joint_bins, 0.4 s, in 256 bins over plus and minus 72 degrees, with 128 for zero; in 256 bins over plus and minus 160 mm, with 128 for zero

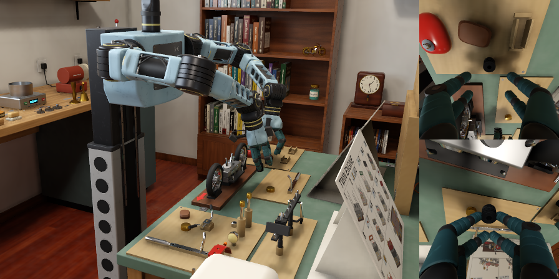R joints 89 12 -112 97 69 -58 -11, 449 36 888, 26 17 -95, -27 96 10, 19, tips 19 -18 130, 19 18 131, -19 7 127, -19 -7 127. L joints 73 69 -97 113 -96 62 43, 403 234 870, 0 -20 -98, 100 0 0, 59, tips 19 37 131, 19 -38 131, -19 -37 131, -19 37 131. Torso joints 739. Base. Camera 803 -1242 1370, -38 88 -29, 91 40 2

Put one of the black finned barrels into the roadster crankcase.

137 160 125 163 124 143 106 11 128 128 128 128 128 128 128 128 128 128 128 128 128 128 128 128 128 128 128 135 128 128 128 128 128 128 128 128 128 128 128 128 128 128 128 128
